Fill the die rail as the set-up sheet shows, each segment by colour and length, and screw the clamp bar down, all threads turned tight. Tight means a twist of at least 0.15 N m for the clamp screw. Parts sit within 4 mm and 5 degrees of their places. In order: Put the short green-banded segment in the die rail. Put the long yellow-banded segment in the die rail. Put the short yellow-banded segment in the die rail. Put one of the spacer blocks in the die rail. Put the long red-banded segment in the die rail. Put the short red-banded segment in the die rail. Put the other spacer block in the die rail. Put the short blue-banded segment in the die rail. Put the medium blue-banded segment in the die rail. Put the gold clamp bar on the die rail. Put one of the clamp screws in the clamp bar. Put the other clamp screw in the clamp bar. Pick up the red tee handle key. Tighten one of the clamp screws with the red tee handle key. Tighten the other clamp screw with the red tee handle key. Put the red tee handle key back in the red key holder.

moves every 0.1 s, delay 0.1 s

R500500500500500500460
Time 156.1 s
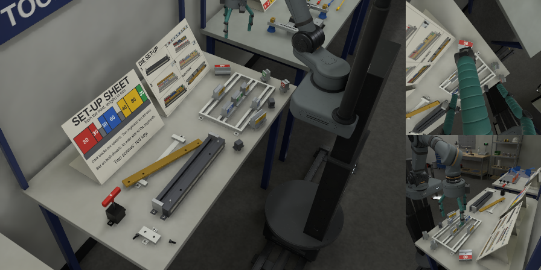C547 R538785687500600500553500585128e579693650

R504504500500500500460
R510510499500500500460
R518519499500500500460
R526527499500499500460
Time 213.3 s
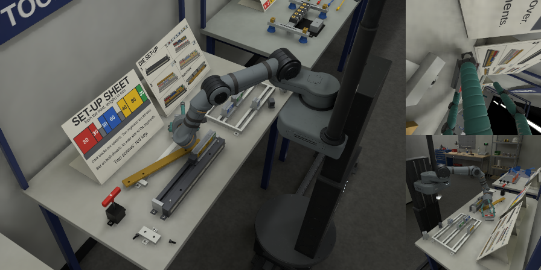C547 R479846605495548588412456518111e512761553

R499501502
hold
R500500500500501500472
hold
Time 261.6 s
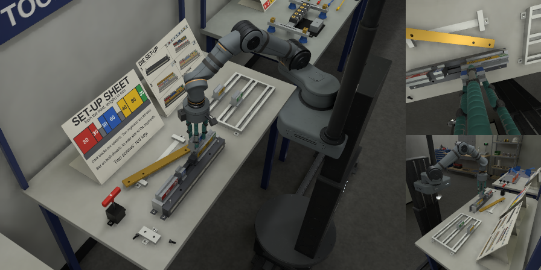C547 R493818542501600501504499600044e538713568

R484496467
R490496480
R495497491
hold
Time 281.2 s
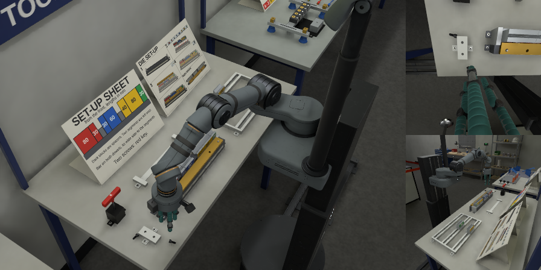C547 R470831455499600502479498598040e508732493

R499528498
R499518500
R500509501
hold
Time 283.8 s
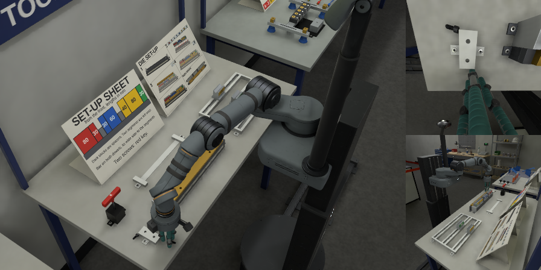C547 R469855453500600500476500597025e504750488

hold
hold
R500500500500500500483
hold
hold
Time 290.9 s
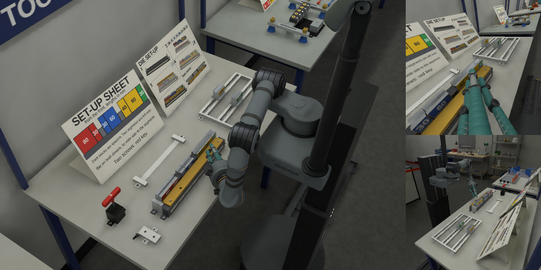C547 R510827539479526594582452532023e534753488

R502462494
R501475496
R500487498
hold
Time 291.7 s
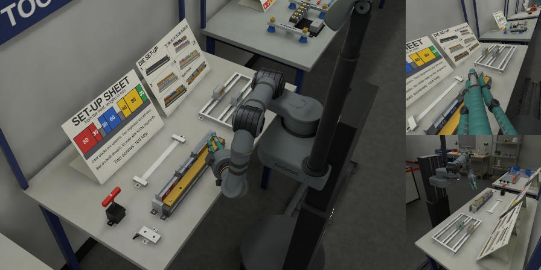C547 R511810536479525594582451531024e536738489

B500533500
B500545500
B500550500
B500546500
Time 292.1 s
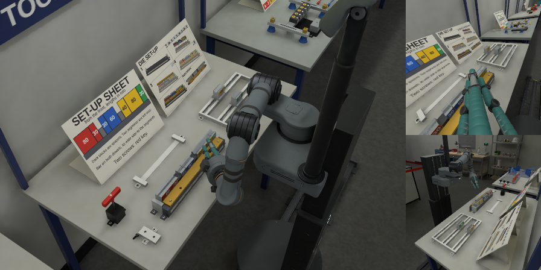C547 R505810525479525594582452531024e529738478

B500536500
B500520500
R501500502500500500500
hold
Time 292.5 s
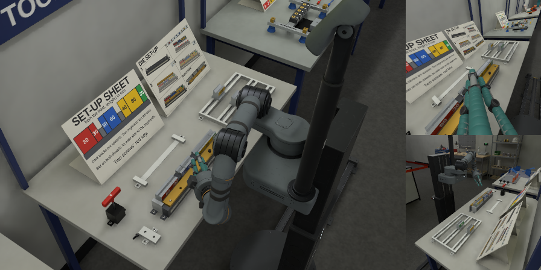C547 R496810511479525595582451531024e521738465

hold
R500500500
hold
hold
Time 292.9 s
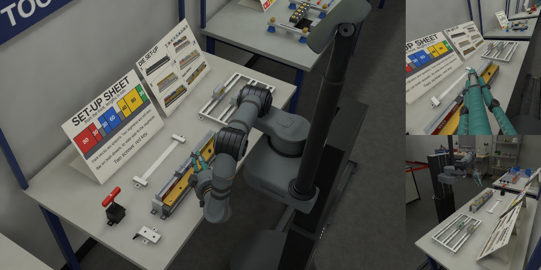C547 R496810512479525595582451531024e521738465

hold
R495502496496497497516
R489504489492492492500
R483506483487488487500
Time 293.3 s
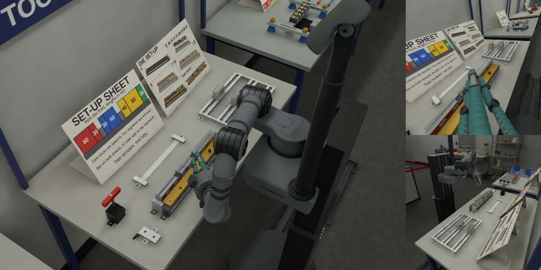C547 R495810511478528594580450534025e521737466

R477508478482484483500
R473509475479482481500
R471510472477480479500
R471510471477479479500
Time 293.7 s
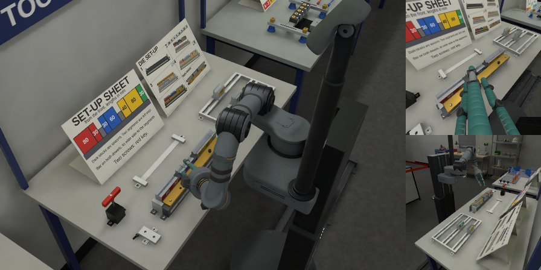C547 R485814502468556577556446563039e523723475

R471509471477480479500
R472509470476480478500
R472509470476479478500
R471508471478478480500
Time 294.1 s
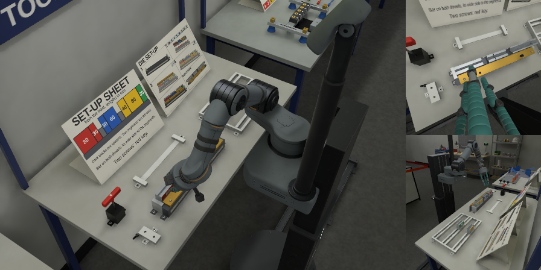C547 R473818489474587542516461591040e517712491

R471507470480477481500
R469507469484472483500
R468508469488468487500
R469509470493465491500
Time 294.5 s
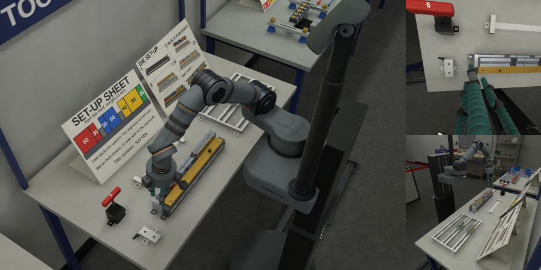C547 R460821476493599508473490596040e503712498

R471508471497463496500
R472508472498463499500
R472509473499463500500
R474515476500466501500
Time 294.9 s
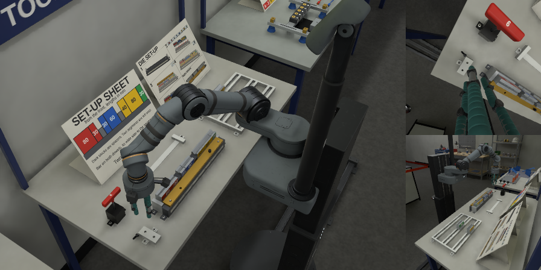C547 R447825463501600500426500567039e489721491

R477524479500470501500
R484532486500480501500e488533487
R492537494500490501500
R498531499
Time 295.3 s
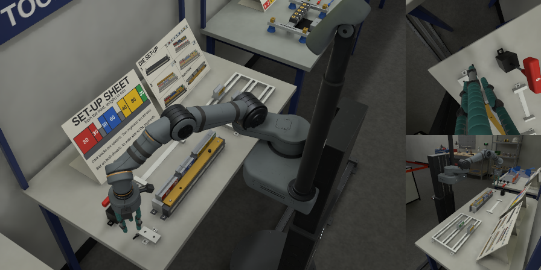C547 R437834454501600500405501530040e481734482

R500522500
R500512500
hold
hold
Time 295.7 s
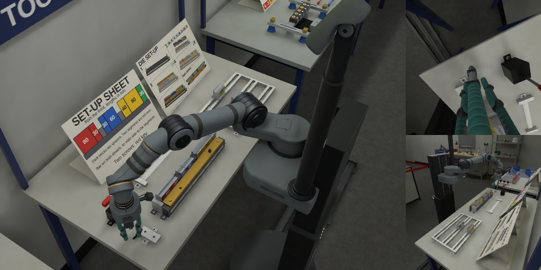C547 R436845454501600500404500527039e479741481

hold
hold
R500507501500500500480
R499514502500501500500
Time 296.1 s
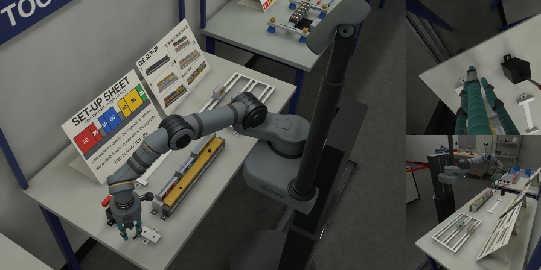C547 R436845454500600500404500527040e479741481

R499516502
R500515501
R500513500
R500511500
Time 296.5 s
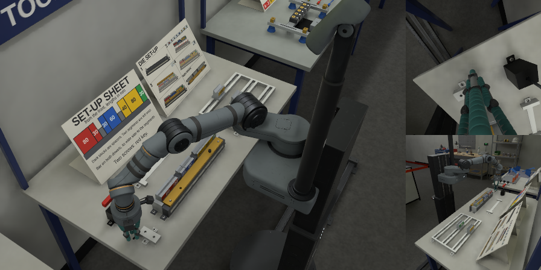C547 R436851455501600500404500528020e478746481

R500510500
R500507500
R500504500
hold
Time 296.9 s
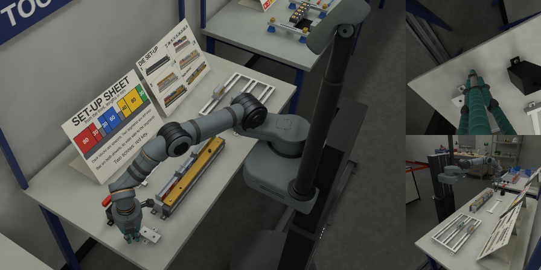C547 R436855455500600500404500528019e478749480

hold
R500502500500500500490
R500502500500500500490
R500502500500500500490
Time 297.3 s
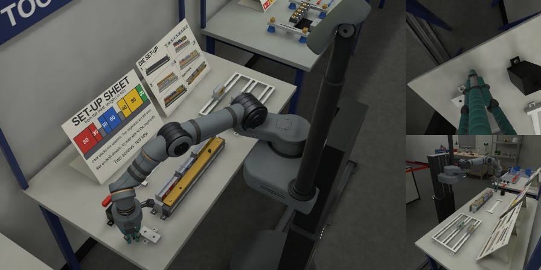C547 R436855455500600500404500528019e478749480

R500501500500500500486
R500501500
hold
hold
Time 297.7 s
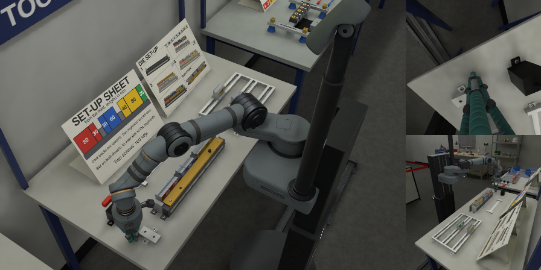C547 R436856455500600500404500528008e478749480

hold
hold
hold
hold
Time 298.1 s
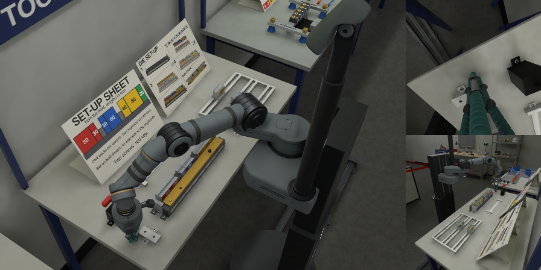C547 R436856455500600500404500528007e478749480

R500492500
R502482501
R510475503
R520475505500500500500
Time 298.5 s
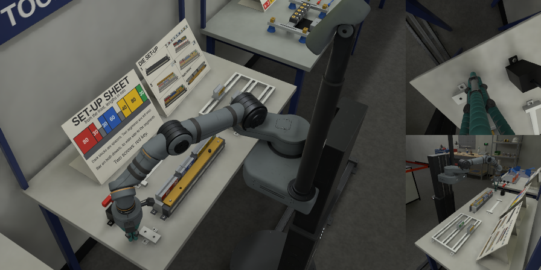C547 R436852455500600500404500528006e479746481

R535483509
R548493512500499499500
R554498514
R554501514
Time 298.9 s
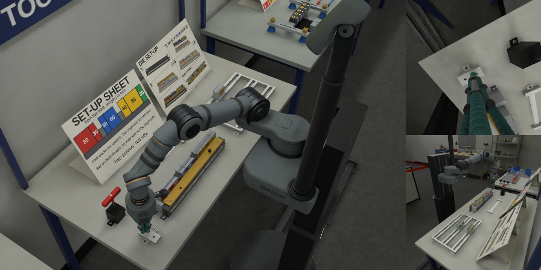C547 R451845459499600500404499527006e488733485

R544508511
R531515507501499498500
R516518504
R505515502
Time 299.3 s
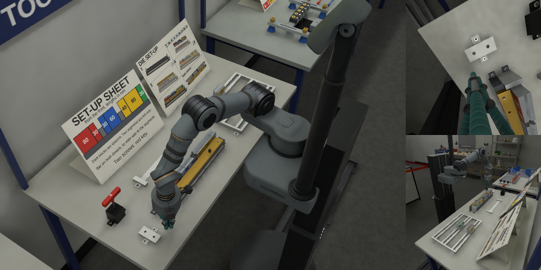C547 R470848463499600500403499526006e498728488

R501508500
hold
R500500500
hold
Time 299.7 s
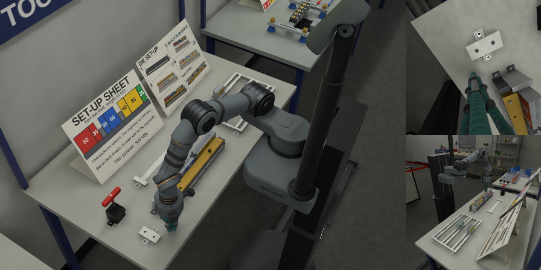C547 R471852464500600501403500526006e497731487

hold
hold
R501502500
R502504499
hold
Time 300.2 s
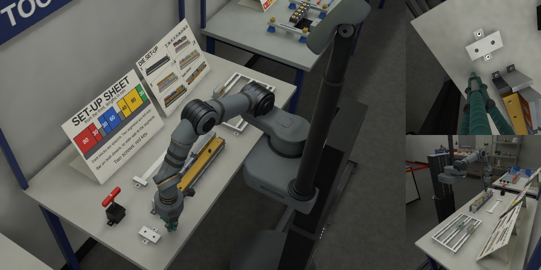C547 R471852464500600500403500526006e497731487

hold
hold
R500501500
R500503500
R500505500
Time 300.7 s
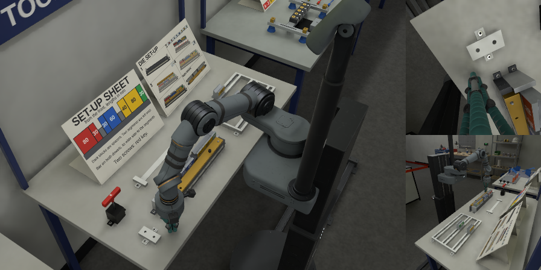C547 R472853463500600500403500526006e497731486

R500505500
R500505500
hold
hold
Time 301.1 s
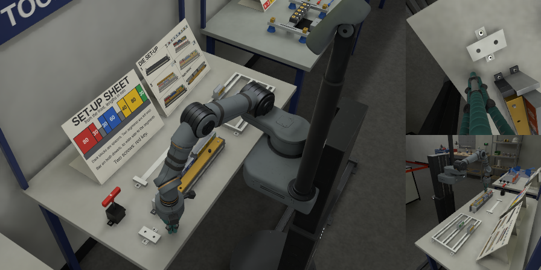C547 R472855463500600501403500526006e497733486

hold
R500500500500500500515
hold
hold
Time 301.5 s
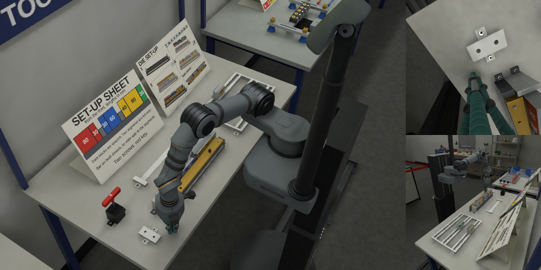C547 R472855463500600500403500526008e497733486

hold
hold
hold
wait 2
R500491500e504495504
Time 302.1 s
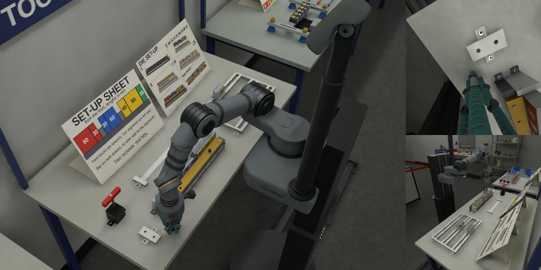C547 R472855464500600500403500526020e497733486

R500481500500499500519
R501473501500495500500
R502472502500488500500
R503481503500480500500
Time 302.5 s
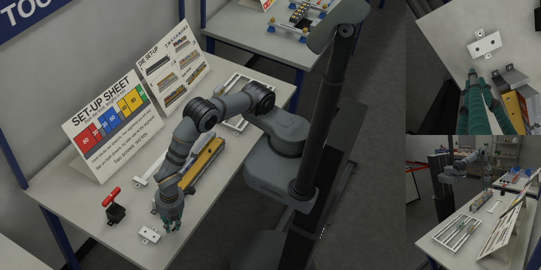C547 R472848464500600500403500523029e499728488

R504493504500474500500
R505500504500471499500
R505501504500470499500
R504501505500470500500
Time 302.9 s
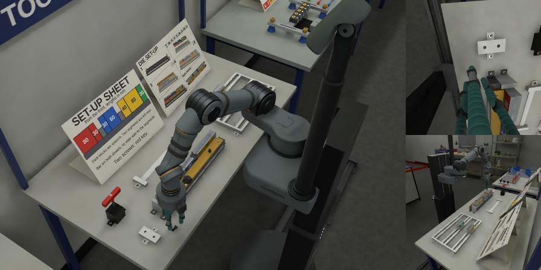C547 R474843465500600500401500486040e501723490

R505502505500471500500
R504501504500472500500
R504501504500474500500
R503501503500480500500
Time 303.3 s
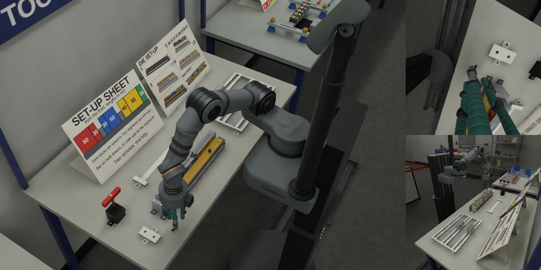C547 R476843467500600500417500444040e501722491

R502500502500487500500
R501500501500493500500
hold
hold
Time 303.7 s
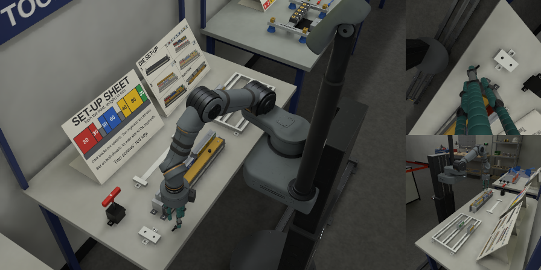C547 R477844468500600499432500427040e501721491

hold
R500507500501502500488
R499515500501503501500
R499517500500502501500
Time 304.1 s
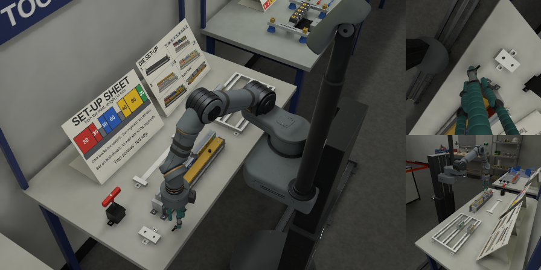C547 R477846468500600500431500428037e501722490

R500515500500502500500
R500513500
R500511500
R500510500
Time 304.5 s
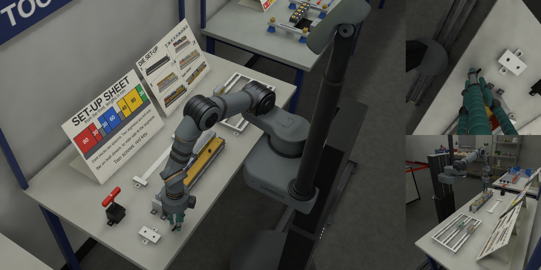C547 R477852468500600501429500429028e499727488

R500507500
R500504500
hold
hold
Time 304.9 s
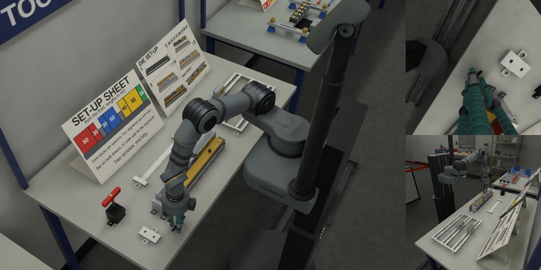C547 R477855468500600500429500429028e498730488

hold
R500502500
R500504500
R500500500
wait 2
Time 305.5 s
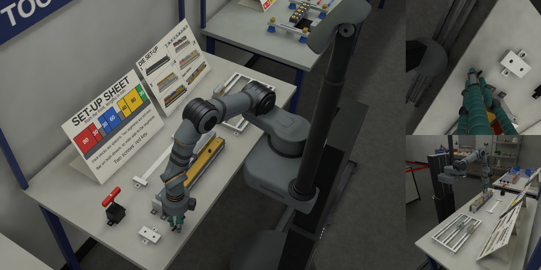C547 R477855468500600500429500429028e498730488

hold
hold
hold
R500500500500500500485
hold
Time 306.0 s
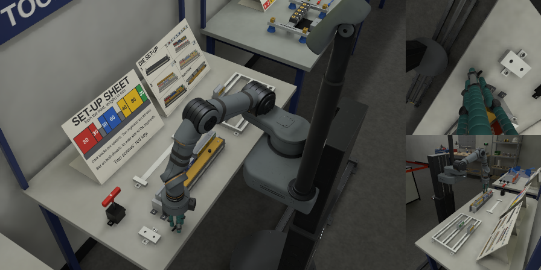C547 R477855468500600500429500429028e498730488

hold
hold
hold
hold
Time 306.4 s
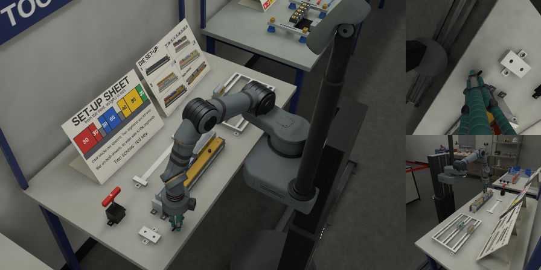C547 R477855468500600500429500429016e498730488

hold
hold
R500490500
R500478501
R501465501501499500500
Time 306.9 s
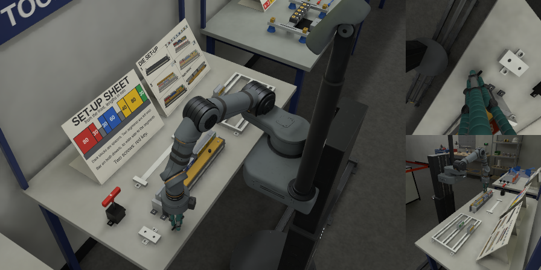C547 R476852468500600500429500429016e499729488

R502458503503498499500
R503463509511494495500
R504474516520491492500
R504485519525489491500
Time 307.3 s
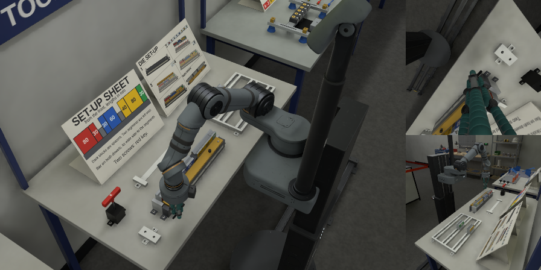C547 R478836472504599511434511425016e502717490

R504491521526487491500
R505493522527486491500
R506492523528487491500
R505492522528487491500
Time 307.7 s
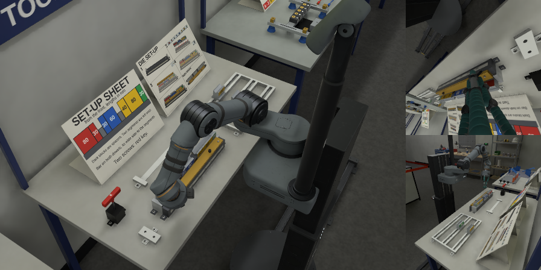C547 R480831481512587549453548426016e498721475

R505493522528486491500
R505492521527486491500
R505491522527486490500
R504491521527487491500
